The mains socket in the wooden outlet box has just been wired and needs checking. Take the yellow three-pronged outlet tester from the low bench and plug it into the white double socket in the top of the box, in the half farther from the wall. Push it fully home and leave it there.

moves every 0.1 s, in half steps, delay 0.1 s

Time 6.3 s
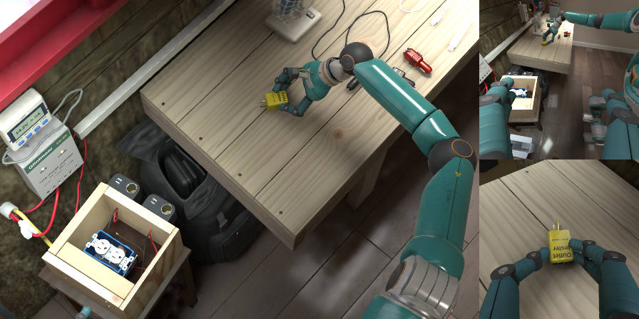C565 R523906474436577501486487598029t500479644i512522646m488527648e604856413 L449837320551550570582498442126t500575645i512426647m488426647e426864231

Rt500496500i500505500m500503499
Rt500492501i500509501m500505499
Rt500492502i500509501m500503500
Ri500505501m500502500
Rt500497501
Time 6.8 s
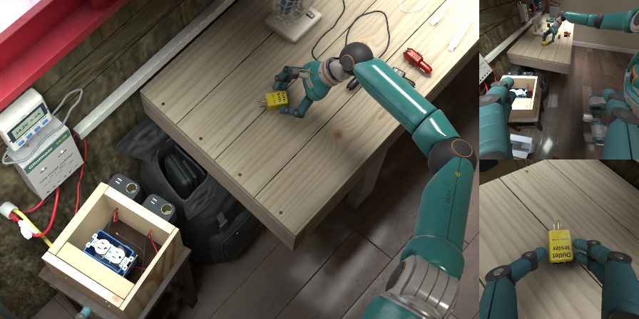C565 R523906474436577501486487598045t500470645i512531646m488532647e604856413 L449837320551550570582498442126t500575645i512426647m488426647e426864231

R500500500501500498500t500497500i500501500m500501500
R497502501496498494500
R496502503492498489500
R494502504490496484500
R495502502489496481500
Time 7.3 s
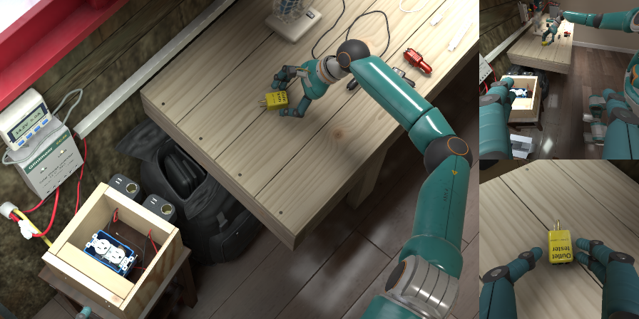C565 R522906474440580498484490598050t500466645i512533647m488533647e601855415 L449837320551550570582498442126t500575645i512426647m488426647e426864231

R495502502488496483500
R496502503491498487500
hold
hold
hold
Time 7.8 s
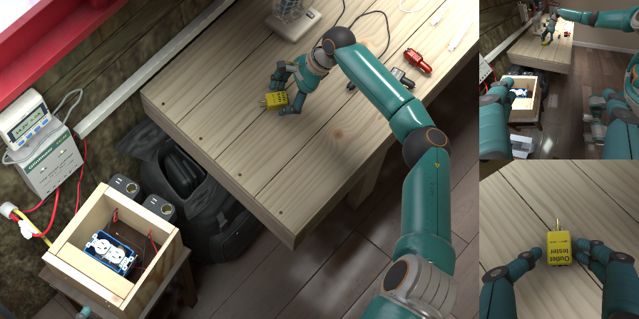C565 R521907474451586490481500598050t500466645i512533647m488533647e592853418 L449837320551550570582498442126t500575645i512426647m488426647e426864231

hold
Rt500502500i500498500m500498500
R498500499500498500500t500510498i500492498m500492498
Rt500505500i500495500m500494500
Rt500504500i500495500m500495500
Rt500503501i500497501m500496501
Ri500496500m500495500
